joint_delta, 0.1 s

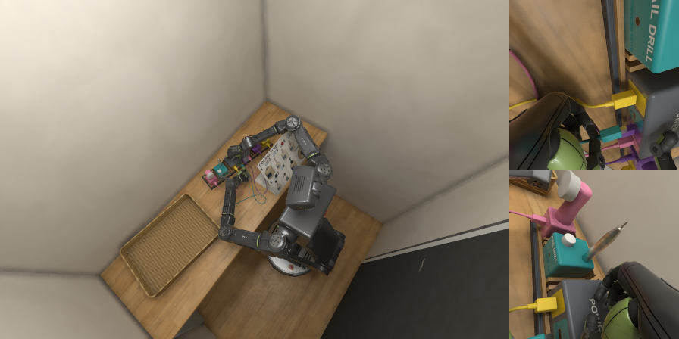R joints 102 36 -123 86 77 -25 30, 612 -141 86, 12 2 -99, 83 55 11, 9, tips 17 30 106, 18 64 108, 6 44 74, -10 40 66, -22 39 60. L joints 61 17 -77 81 88 -45 148, 507 -140 62, 12 -99 -6, 4 -6 100, 0, tips 18 -37 106, 19 -51 107, 6 -45 63, -10 -43 56, -22 -42 51. Torso joints 445. Base. Camera -13 377 1449, 30 -34 -89, -84 -54 -7

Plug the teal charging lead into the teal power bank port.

R501499501501498498504501t500500500i500500500m500500500r500500500l500500500 L499501501499502499496500t502485491i503513491m500500500r500500500l500500500 B500500500
